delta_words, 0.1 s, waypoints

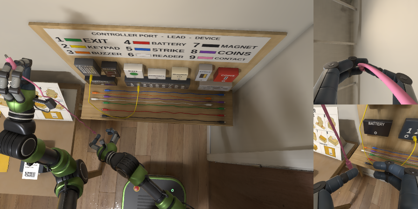R -272 1091 111, -31 54 78, 93 0 37, 30, tips 0 -24 129, 12 23 130, -12 23 130. L -323 476 206, 29 -82 50, -2 52 86, 0, tips 0 6 126, 12 -4 128, -12 -13 131. Base. Camera 1268, -2 98 22, 100 2 0

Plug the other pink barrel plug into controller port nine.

R up 1 near 1 close 1t500500501i500500501m500500501 L up 12 near 1 tipright 1t500490493i500504496m500513493 B501500500
